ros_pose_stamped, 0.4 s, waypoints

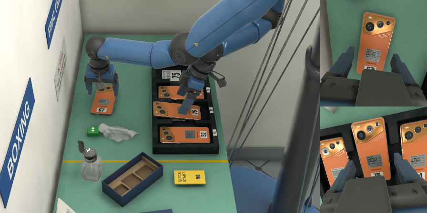R 317 65 875, 34 8 -94, 25 -97 1, 88. L 607 49 854, 3 -23 -97, -99 -15 0, 83. Base. Camera 106 1387 1965, 16 -75 -64, -97 -23 2
right_pose: {position: {x: 0.3167, y: 0.0646, z: 0.8750}, orientation: {x: -0.976, y: -0.122, z: -0.179, w: 0.019}}
right_gripper: {position: 0.0876}
left_pose: {position: {x: 0.6069, y: 0.0495, z: 0.8536}, orientation: {x: 0.752, y: -0.649, z: 0.088, w: 0.075}}
left_gripper: {position: 0.0827}
base: {forward: 0.0000, left: 0.0000, turn_left: 0.000}

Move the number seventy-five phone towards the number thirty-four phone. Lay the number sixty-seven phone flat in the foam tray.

right_pose: {position: {x: 0.3287, y: 0.0672, z: 0.8425}, orientation: {x: -0.976, y: -0.122, z: -0.179, w: 0.019}}
left_pose: {position: {x: 0.6073, y: 0.0406, z: 0.8178}, orientation: {x: 0.753, y: -0.648, z: 0.088, w: 0.074}}
left_gripper: {position: 0.0867}
base: {forward: 0.0000, left: -0.0001, turn_left: 0.000}
